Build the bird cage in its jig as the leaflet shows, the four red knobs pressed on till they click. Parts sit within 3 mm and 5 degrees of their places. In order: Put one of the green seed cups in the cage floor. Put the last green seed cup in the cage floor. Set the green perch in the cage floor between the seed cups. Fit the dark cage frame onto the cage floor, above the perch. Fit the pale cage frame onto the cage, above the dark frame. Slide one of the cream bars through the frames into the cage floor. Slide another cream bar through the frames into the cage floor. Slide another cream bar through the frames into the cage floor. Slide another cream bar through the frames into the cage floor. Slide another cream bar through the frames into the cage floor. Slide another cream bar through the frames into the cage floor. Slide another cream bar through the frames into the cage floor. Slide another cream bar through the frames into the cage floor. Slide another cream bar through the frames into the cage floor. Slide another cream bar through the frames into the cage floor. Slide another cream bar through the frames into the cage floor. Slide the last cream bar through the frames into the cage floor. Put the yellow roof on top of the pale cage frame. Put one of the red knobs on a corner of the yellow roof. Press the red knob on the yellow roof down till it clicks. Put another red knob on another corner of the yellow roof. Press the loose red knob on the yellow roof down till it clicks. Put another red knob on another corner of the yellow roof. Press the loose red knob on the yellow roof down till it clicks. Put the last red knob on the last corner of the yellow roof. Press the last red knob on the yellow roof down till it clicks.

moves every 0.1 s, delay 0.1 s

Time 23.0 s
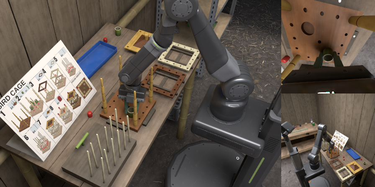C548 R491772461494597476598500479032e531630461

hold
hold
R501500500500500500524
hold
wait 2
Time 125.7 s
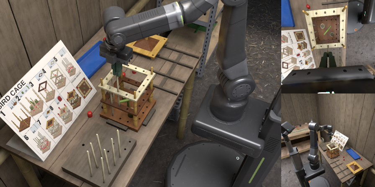C548 R480708457499600498589500454005e566614456

R501532500
R501530500
R501524500
R501517500
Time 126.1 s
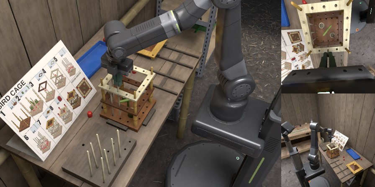C548 R480720457499600498589500454005e560615455

R501512501
R501509501
R501507500
R501505500
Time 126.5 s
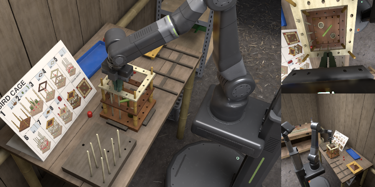C548 R480728457499600498589500454005e557617455

R501503500
hold
hold
hold
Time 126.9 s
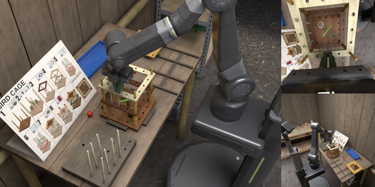C548 R480730457498600498589500454005e556617455

R501499501500500500519
hold
hold
hold
hold
